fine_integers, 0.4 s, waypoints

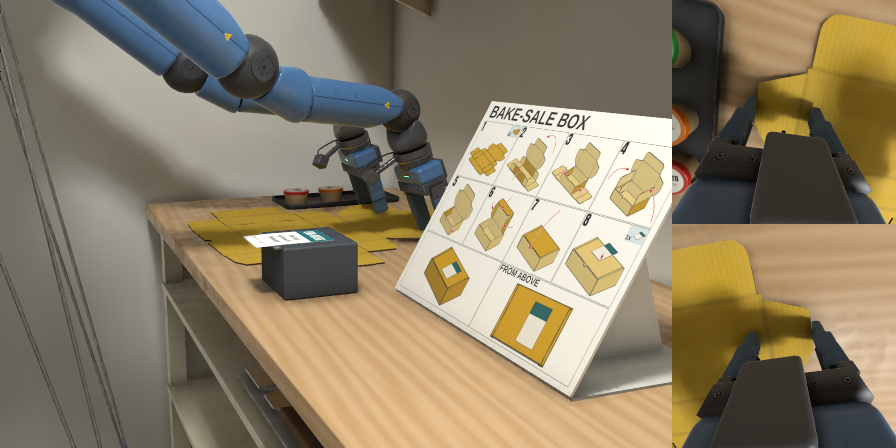R 730 -102 883, 32 -6 -94, -2 -100 5, 76. L 739 170 883, 33 2 -94, -6 -100 -4, 76. Base. Camera -78 -1403 1196, 41 89 -20, 91 -42 -1
73016,-10217,88348,30444,-122,5076,7587,73941,16990,88345,-30642,998,-5141,7647,0,0,0

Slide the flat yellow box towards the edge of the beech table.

72971,-9645,88721,29838,138,4990,7468,73972,16397,88728,-29952,1226,-5040,7528,8,7,4
